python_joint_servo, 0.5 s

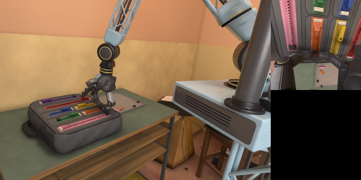R joints -44 39 -1 120 -9 14 30, 500 395 818, 13 5 -99, 92 37 14, 17, tips 0 -21 158, 30 121 160, 0 19 160, -30 122 159. Torso joints 501. Base. Camera -307 629 1184, 85 -44 -30, -43 -90 9
arm.servo_j([-0.767, 0.674, -0.016, 2.091, -0.161, 0.249, 0.526])
arm.gripper.move(0.017)
arm.move_thumb(0.000, -0.021, 0.158)
arm.move_index(0.030, 0.121, 0.160)
arm.move_middle(0.000, 0.019, 0.160)
arm.move_ring(-0.030, 0.122, 0.159)
torso.move(0.501)
base.move(0.000, 0.000, 0.000)

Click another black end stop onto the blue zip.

arm.servo_j([-0.684, 0.617, 0.030, 2.109, -0.164, 0.284, 0.370])
arm.gripper.move(0.021)
arm.move_thumb(0.000, -0.023, 0.158)
arm.move_index(0.030, 0.125, 0.157)
arm.move_middle(0.000, 0.021, 0.160)
arm.move_ring(-0.030, 0.124, 0.157)
